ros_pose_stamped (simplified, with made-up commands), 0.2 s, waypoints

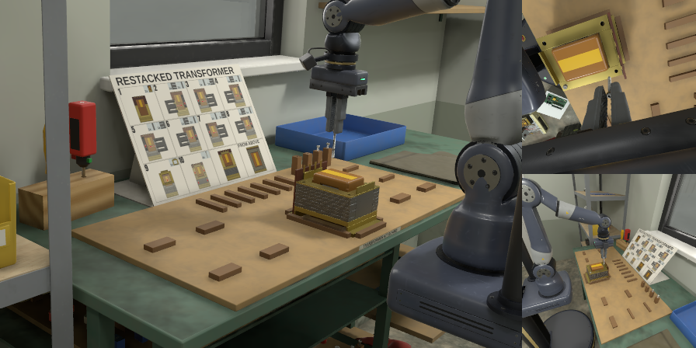R 411 -11 1079, 1 0 -100, 100 0 1, 8. Base. Camera -356 1169 1375, 60 -75 -28, -77 -64 6
pose: {position: {x: 0.4111, y: -0.0110, z: 1.0795}, orientation: {x: 0.706, y: 0.708, z: 0.003, w: 0.001}}
gripper: {position: 0.0084}
base: {forward: 0.0000, left: 0.0000, turn_left: 0.000}

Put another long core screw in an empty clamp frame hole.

pose: {position: {x: 0.3775, y: 0.0285, z: 1.0772}, orientation: {x: 0.706, y: 0.708, z: 0.003, w: -0.002}}
gripper: {position: 0.0075}
